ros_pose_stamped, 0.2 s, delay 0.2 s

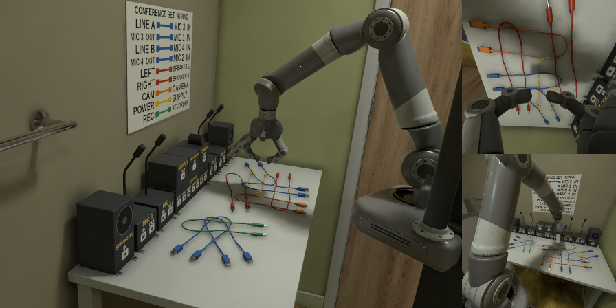R 568 130 132, 12 -13 -98, 79 61 2, 24, tips 0 -25 158, 30 125 157, 0 23 160, -30 125 157. Camera -395 1060 574, 74 -60 -30, -61 -79 7
pose: {position: {x: 0.5679, y: 0.1304, z: 0.1319}, orientation: {x: 0.439, y: 0.894, z: -0.032, w: 0.082}}
gripper: {position: 0.0240}
thumb: {thumb_x: 0.0000, thumb_y: -0.0248, thumb_z: 0.1579}
index: {index_x: 0.0303, index_y: 0.1246, index_z: 0.1568}
middle: {middle_x: 0.0000, middle_y: 0.0225, middle_z: 0.1597}
ring: {ring_x: -0.0303, ring_y: 0.1246, ring_z: 0.1568}

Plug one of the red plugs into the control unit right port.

pose: {position: {x: 0.5679, y: 0.1306, z: 0.0945}, orientation: {x: 0.439, y: 0.894, z: -0.031, w: 0.082}}
gripper: {position: 0.0244}
thumb: {thumb_x: 0.0000, thumb_y: -0.0247, thumb_z: 0.1580}
index: {index_x: 0.0303, index_y: 0.1246, index_z: 0.1576}
middle: {middle_x: 0.0000, middle_y: 0.0228, middle_z: 0.1599}
ring: {ring_x: -0.0303, ring_y: 0.1246, ring_z: 0.1576}
